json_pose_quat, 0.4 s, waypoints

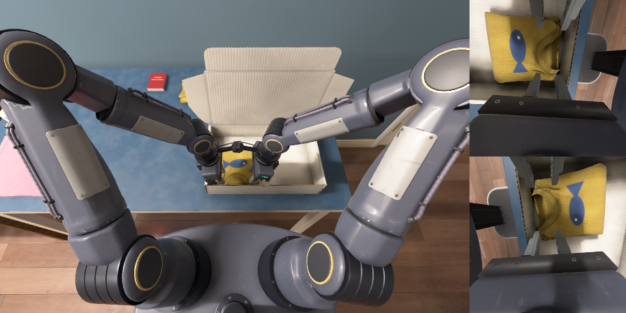R 346 -60 71, -3 23 -97, 100 1 -3, 30. L 345 44 70, -3 -22 -97, -100 -1 3, 30. Base. Head 0 60. Camera 39 0 737, 49 0 -87, 0 -100 0
{"right": {"position": [0.346, -0.060, 0.071], "rotation": [0.092, -0.701, -0.704, -0.068], "gripper": 0.030}, "left": {"position": [0.345, 0.044, 0.070], "rotation": [0.090, 0.706, -0.699, 0.067], "gripper": 0.030}, "base": [0.000, 0.000, 0.000], "head": [-0.001, 1.051]}

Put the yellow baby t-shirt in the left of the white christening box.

{"right": {"position": [0.356, -0.060, 0.103], "rotation": [0.077, -0.699, -0.706, -0.083]}, "left": {"position": [0.355, 0.044, 0.100], "rotation": [0.073, 0.704, -0.701, 0.084]}}
